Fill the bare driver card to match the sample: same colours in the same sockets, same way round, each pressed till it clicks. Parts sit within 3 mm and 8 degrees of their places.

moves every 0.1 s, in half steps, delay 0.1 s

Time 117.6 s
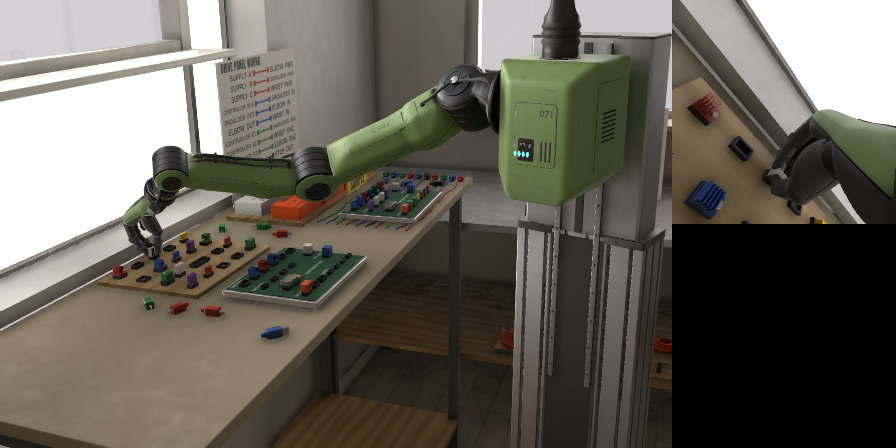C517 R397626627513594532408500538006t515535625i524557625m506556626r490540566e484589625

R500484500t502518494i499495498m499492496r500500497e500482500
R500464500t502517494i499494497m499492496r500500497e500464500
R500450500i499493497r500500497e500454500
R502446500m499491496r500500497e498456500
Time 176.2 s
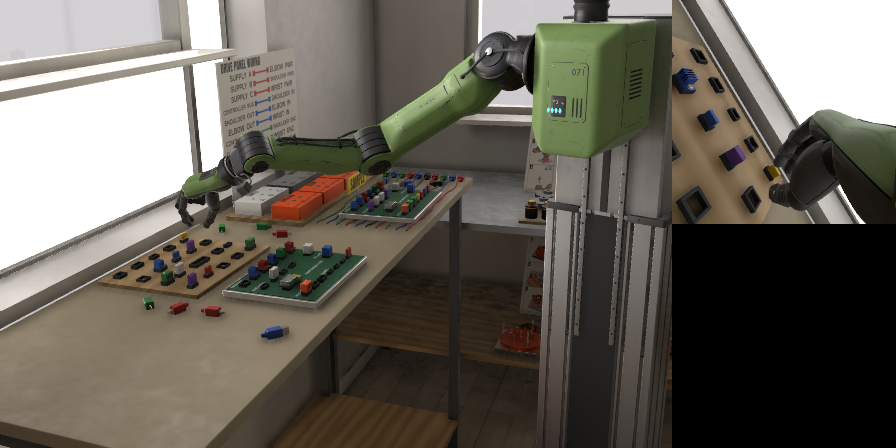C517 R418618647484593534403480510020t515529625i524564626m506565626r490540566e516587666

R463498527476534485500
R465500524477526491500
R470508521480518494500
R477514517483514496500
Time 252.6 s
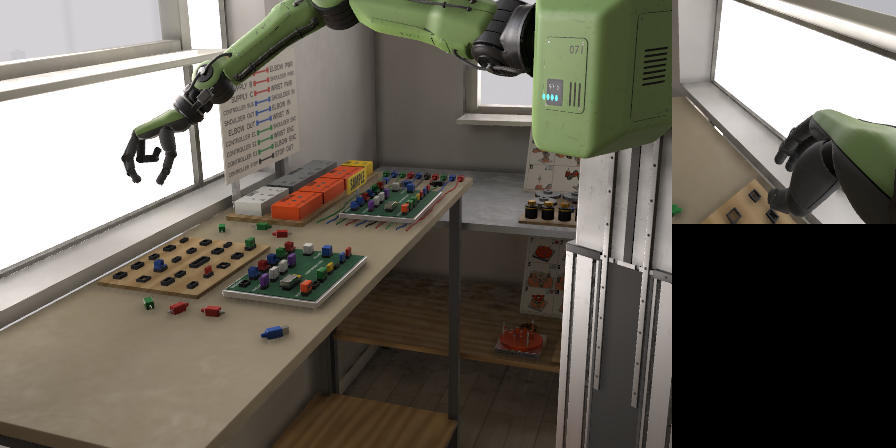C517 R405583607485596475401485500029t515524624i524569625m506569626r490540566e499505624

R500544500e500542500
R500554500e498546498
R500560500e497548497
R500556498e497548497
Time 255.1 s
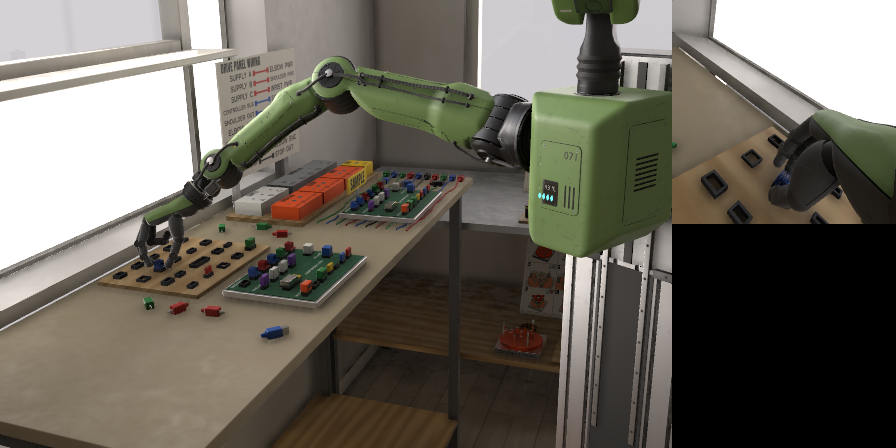C517 R405626608485596478401485503021t515528625i524564625m506564626r490540566e498545622

Rt500505500i500495500m500494500
Rt500505500i500495500m500494500
Rt500505500i500495500m500499499
Rt500501500i500494500
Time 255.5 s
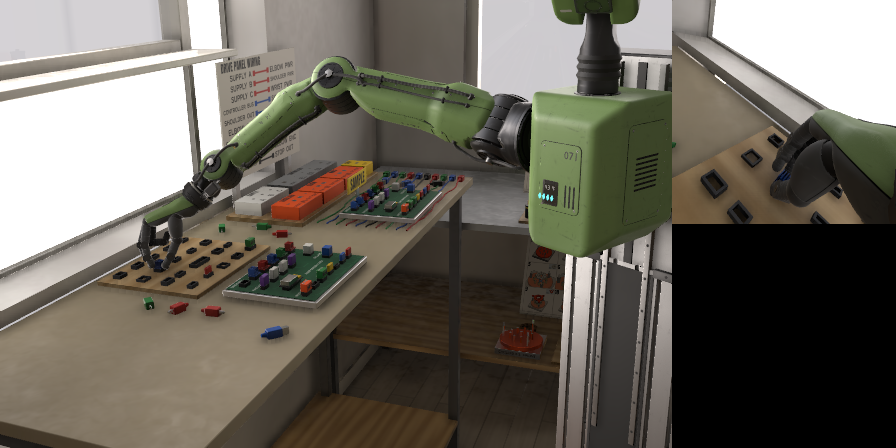C517 R405626608485596478401485503010t515533625i524558626m506558627r490540566e498545622

R500492498t500500499i500494500e500492500
R500476500t500508498i499498499m500493498e500476500
R500460500t501515495i499497497m500491497r500500497e500460500
R502448500t502520493i498496496m500489495e503454503
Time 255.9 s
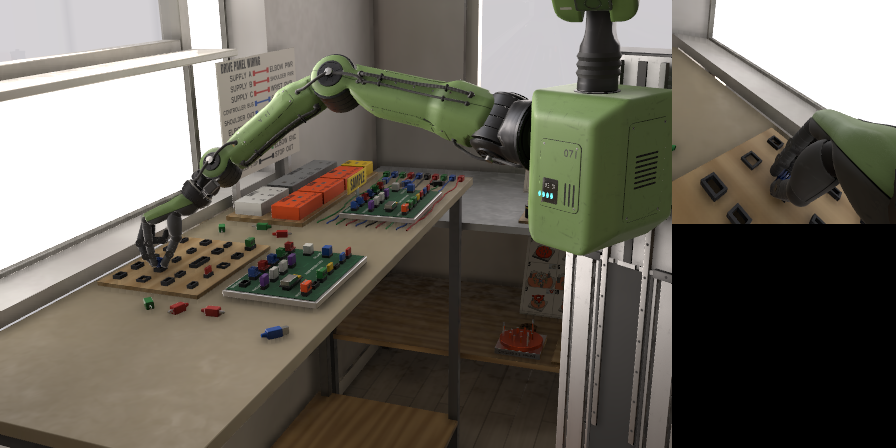C517 R405624607485596478401485503006t515534625i523551626m506558626r490540566e498543622

R502442500t501518494m499488495r500500497e503452505
R502444500t500516494r500500497e503452503
R502448500t499513495i500497499m499489495e502452502
R502452500t499510497i500498500m500490496r500500497e500454500
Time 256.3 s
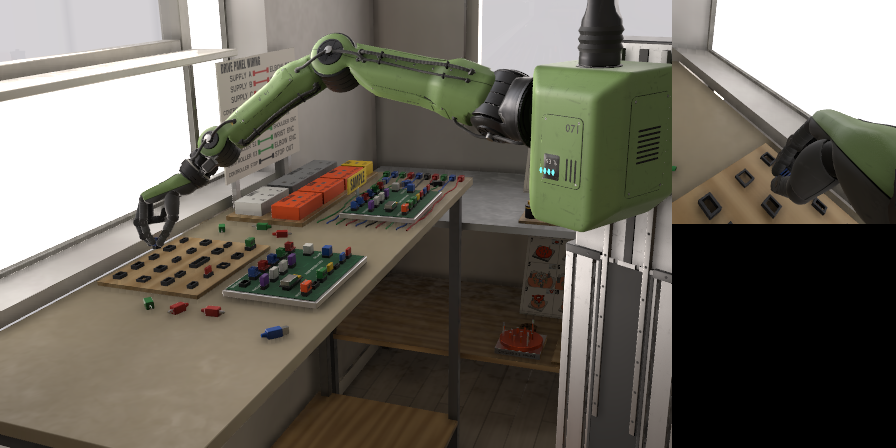C517 R405613608485596477401485502002t516537624i522551624m506559626r490540562e498533623

R502452500r500501497e500454500
R502454500e500454500
R502464500m499490495r500501498e497456497
R502480500e498472498
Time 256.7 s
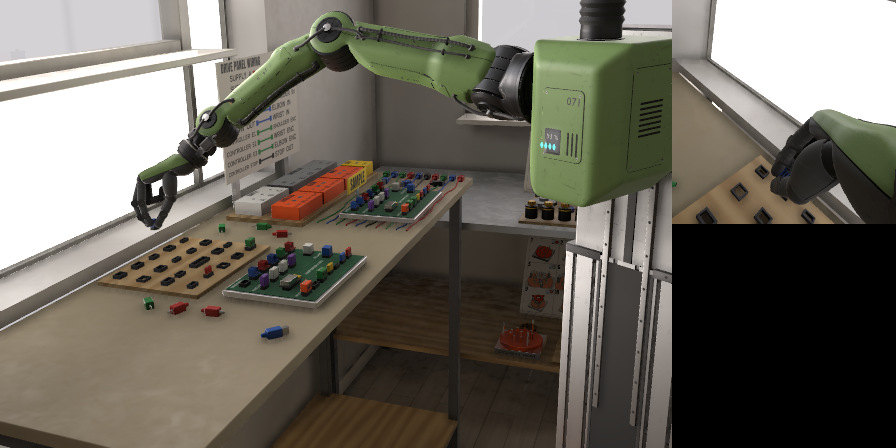C517 R405604608485596477401485503003t516536624i523551624m507559627r490541558e498523622

hold
Rt498512496r500501499
hold
R500498498
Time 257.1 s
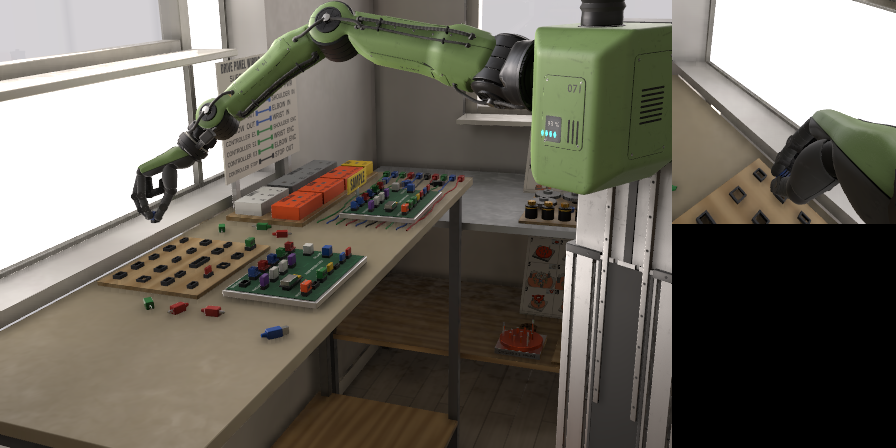C517 R405601608485596478401485503003t516536624i523551624m506558626r490542557e498520622

hold
R507500494498500500500
R518506490494498501500
R531512481490498502500
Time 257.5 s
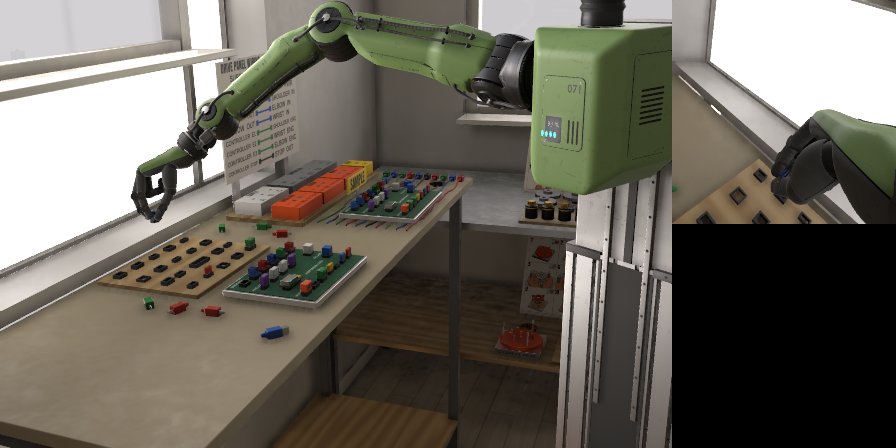C517 R405601607485596477401485503003t516536624i523551624m506558626r490542556e498520623

R542518470486498503500
R554526457485500505500
R564534449488502509500
R565532442492506510500
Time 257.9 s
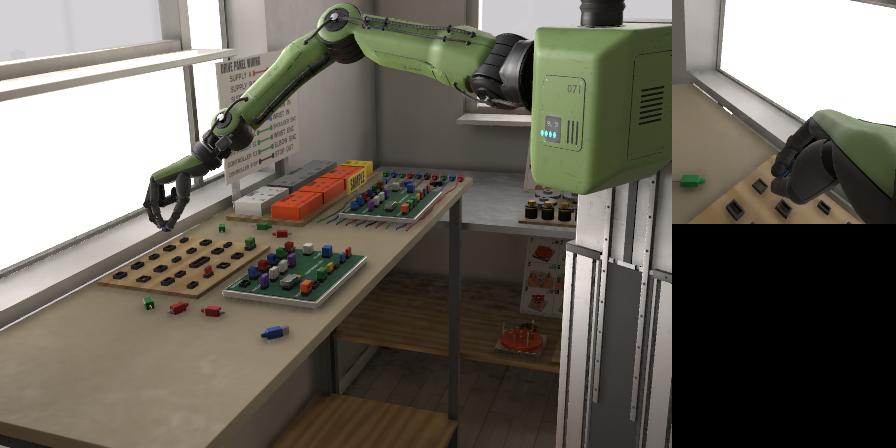C517 R413605601483593469402483503003t516536624i523551624m506558626r490542556e503522630

R561520441497508513500
R559510446503510514500t498512496i500499499m500490495r500501499
R565510451507510511500t498514495i500498499m500489495
R574514457512508508500t498516494m500488494
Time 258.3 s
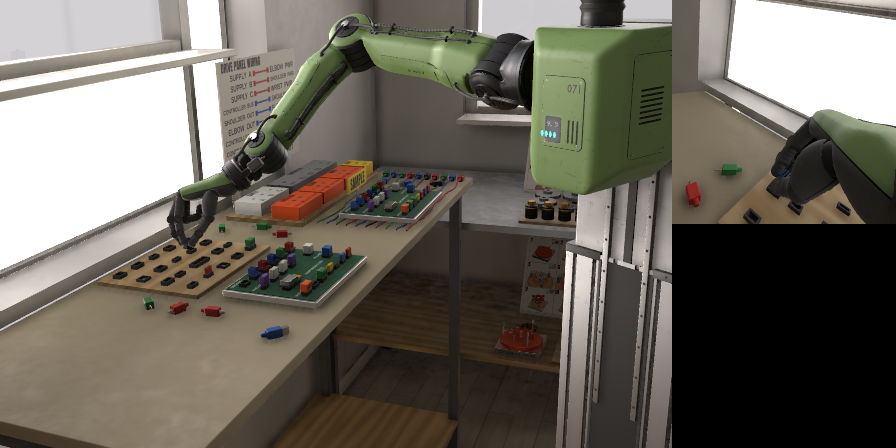C517 R425610589473591468404474509003t516536624i523551624m506558626r490543556e508527637

R586518462515506505500i499497499m499487494
R589522466514500499500t498516494
R582526465508496492500i499498499
R559532472503492487500
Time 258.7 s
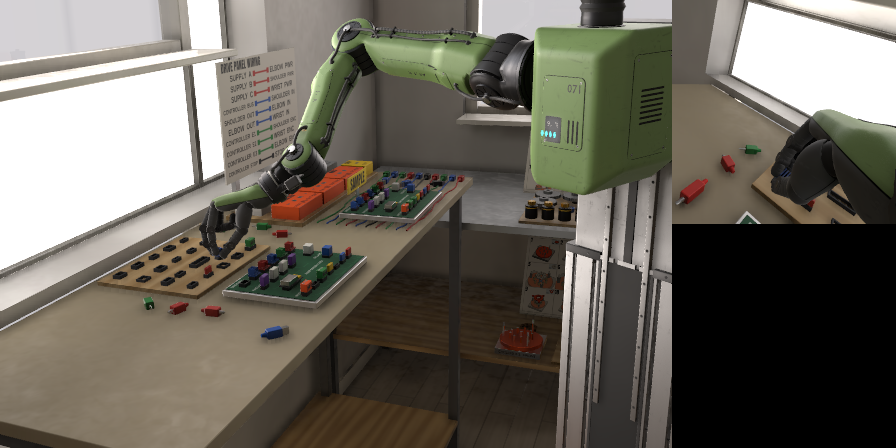C517 R442613581468592478405470511002t515537624i523551624m506559626r490543555e509529639

R529536483500488484500
R509532494500490484500
R500522498500492490500
R500512498499496494500
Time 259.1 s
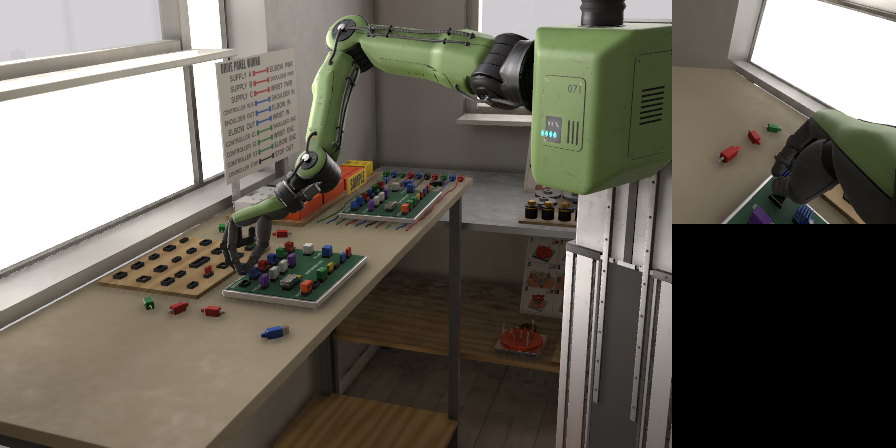C517 R450620578479595477402479504002t515537624i523551624m506559626r490543555e505527635

hold
hold
hold
hold
hold
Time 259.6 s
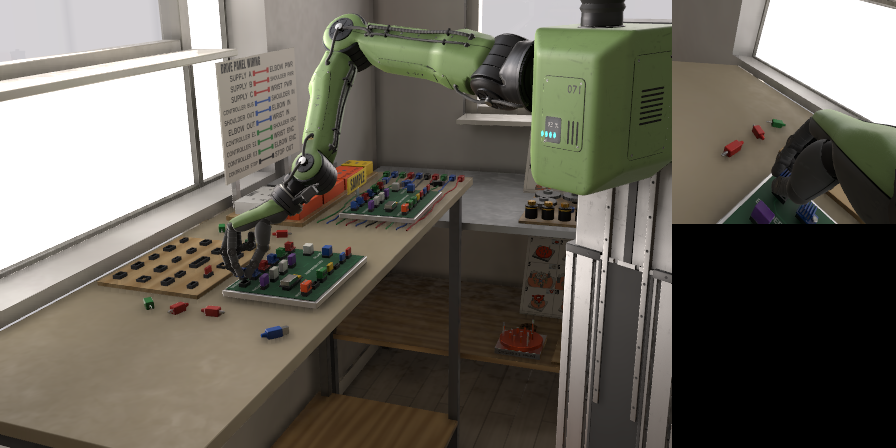C517 R450621577482595476402482502002t515537624i523551624m506559626r490543555e505526634

R500492500e497490497
R500478500m500486493e497476497
R500462500e500462500
R500454500e500456502
R500456502e500456500
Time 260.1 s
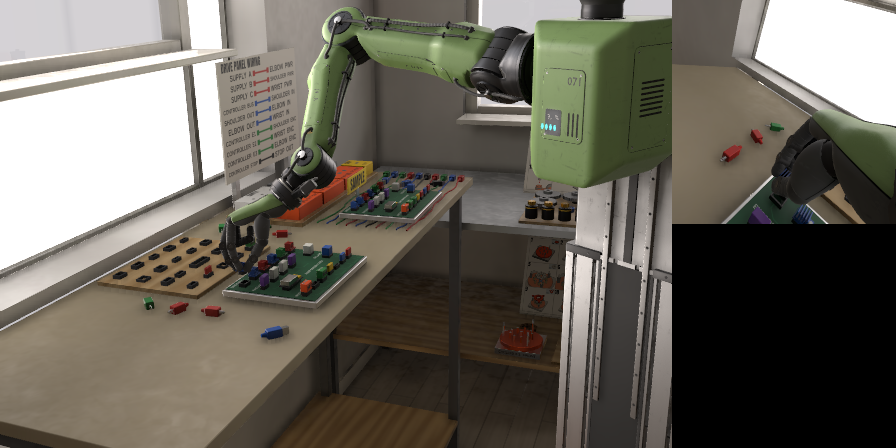C517 R450617577482596477402482502002t515537624i523551624m506559626r490543555e504522633

R500468502t498516494i500499500e500466500
hold
hold
R500500498
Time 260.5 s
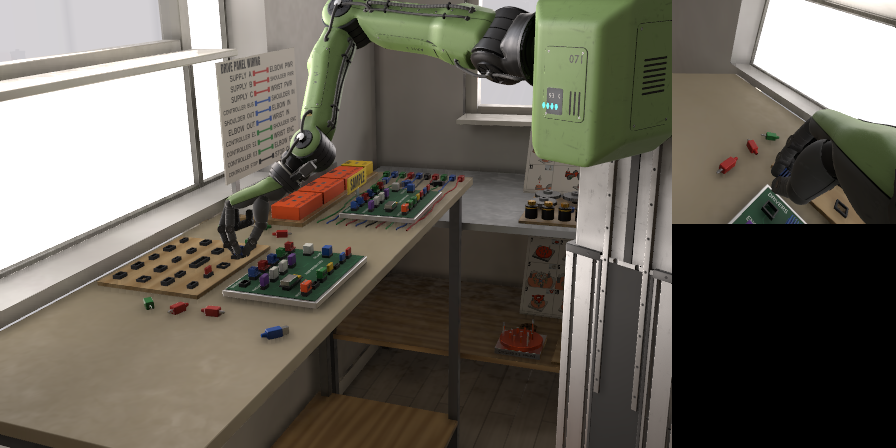C517 R450611578482596477402482502003t515537624i523551624m507559626r490543555e504515634

hold
hold
R502506500504500499500
R500512500507498496500
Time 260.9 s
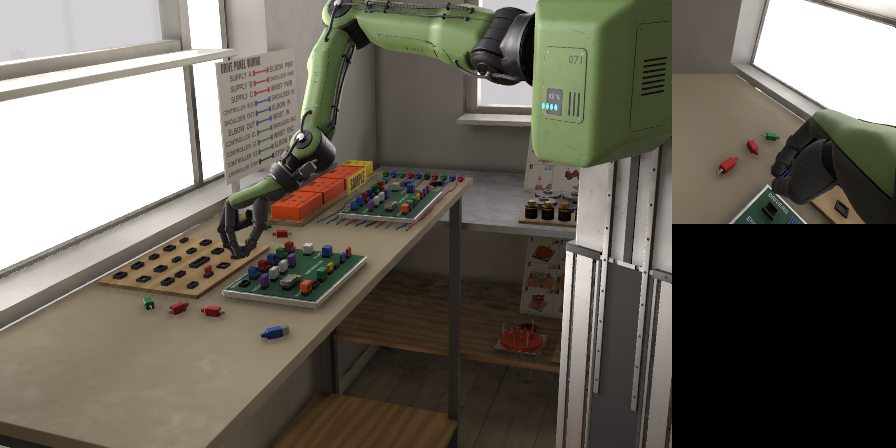C517 R450611577482596477402482502003t515537624i523551624m507559626r490543555e505516634

R498524498511498493500
R498532498513498493500
R500538498515498493500
R502536498513498495500
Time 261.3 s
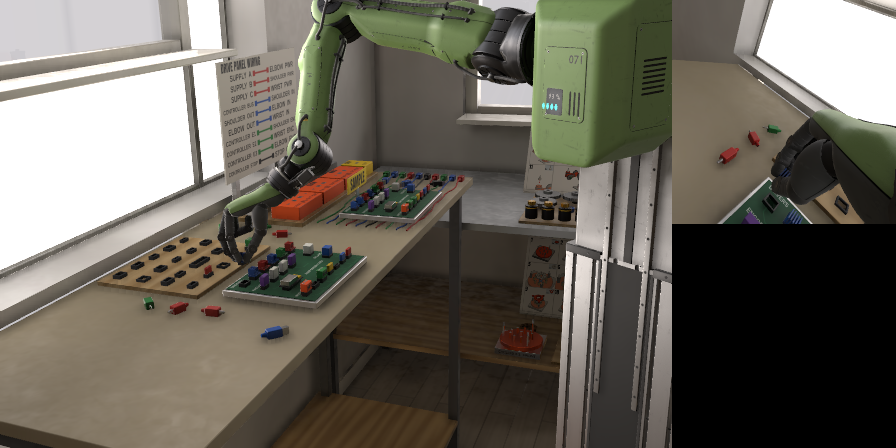C517 R450615578486597483401485500003t515537624i523551624m507559626r490543555e498512624

R502530498512498497500
R500520500508498498500
R500510500
hold
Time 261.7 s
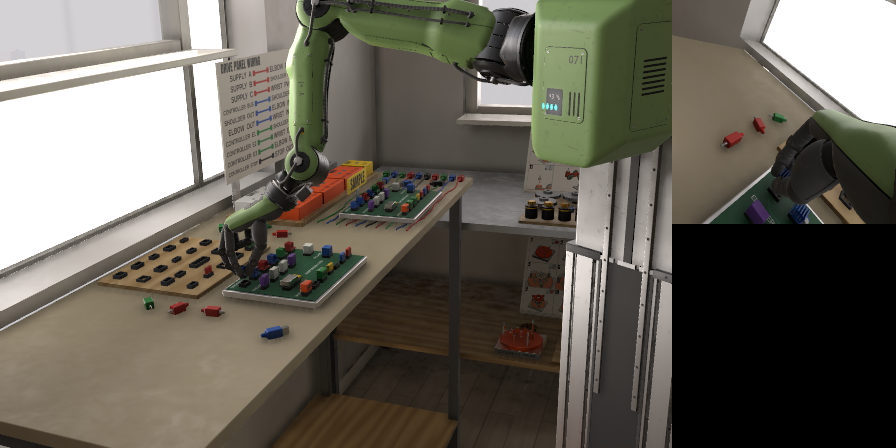C517 R450621578489599491401488498003t515537624i523551624m507559626r490543555e493511613

hold
R502504500498504498500
R502508500495506495500
R502510500
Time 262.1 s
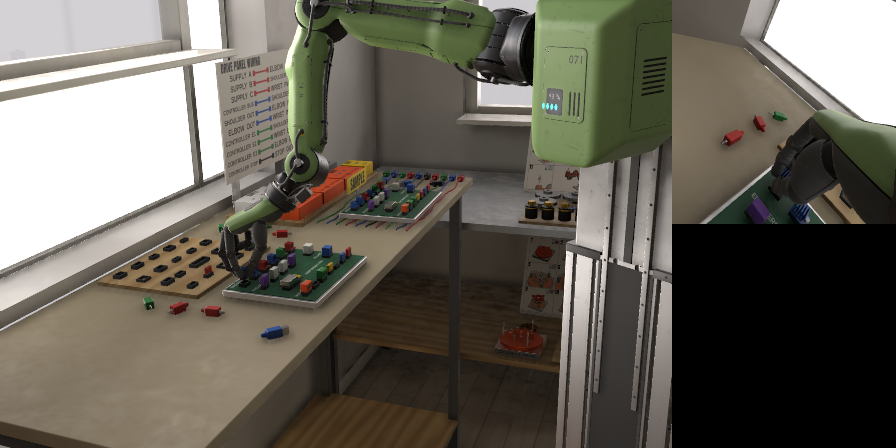C517 R451622578489599490401489498003t515537624i523551624m507559626r490543555e492511612

R502510500499504496500
hold
hold
hold
